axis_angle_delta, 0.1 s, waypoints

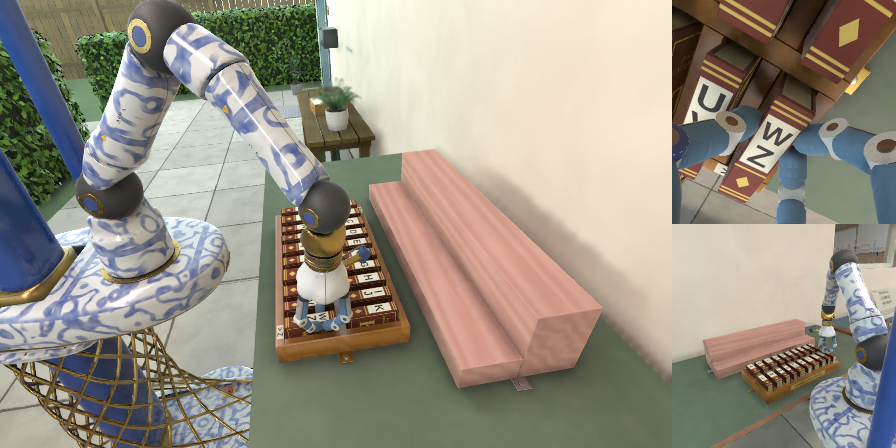R 433 -216 931, -9 8 -99, -1 -100 -8, 18, tips 0 -24 146, 8 11 142, -8 11 142. Base. Camera 430 -666 1430, 8 83 -55, 99 -14 -7

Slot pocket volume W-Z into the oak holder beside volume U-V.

position: 0.0 0.0 -0.1; rotation: -0.64 -0.77 -0.05 0.1; gripper: 3.6; thumb: 0.0 0.1 0.0; index: 1.7 0.3 0.5; middle: -1.6 0.3 0.5
base: 0.0 0.0 0.0
